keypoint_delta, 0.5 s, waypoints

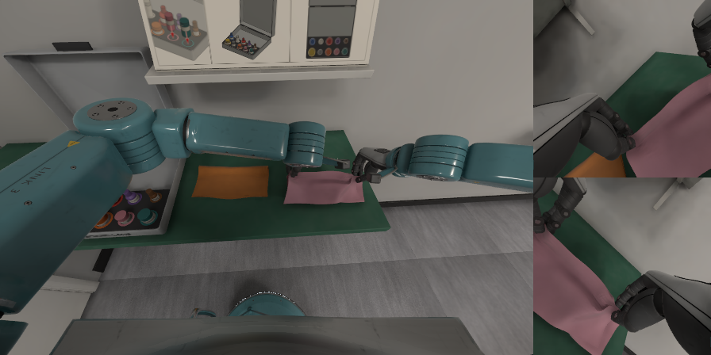R 269 421 308, 0 100 0, -4 0 100, 2, tips 16 39 123, 22 56 125, 4 57 125. L 75 408 326, 0 100 0, 4 0 -100, 0, tips 16 -31 124, 22 -44 123, 5 -42 123. Base. Camera 490, 0 81 59, 100 0 0

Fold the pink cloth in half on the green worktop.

R499520518499499505500499496t501517494i499487495m500494497 L500524521499499501500499501t502481493i497510495m500502499 B500500500
